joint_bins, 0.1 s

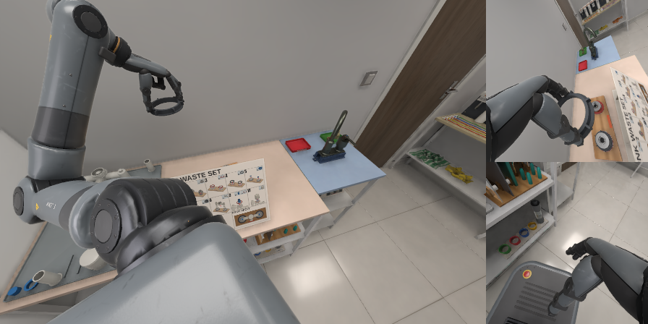R joints -15 13 -32 54 -149 17 -162, 191 -66 586, -37 37 -85, 90 -9 -43, 96, tips 17 -13 122, 29 106 123, 6 107 125, -18 107 121. L joints -48 52 95 122 98 -102 -5, 184 595 1340, 0 1 -100, -99 -17 0, 81, tips 16 3 124, 28 -95 127, 6 -95 125, -14 -43 56. Torso joints 813. Base. Head 54 46. Camera 97 65 1569, 41 56 -72, 81 -59 0

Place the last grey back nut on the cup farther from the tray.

128 128 128 128 128 128 128 255 128 128 128 128 128 128 128 128 128 128 128 128 131 133 115 126 125 136 125 176 128 128 128 128 128 128 128 128 128 128 128 128 128 128 128 128 128 128
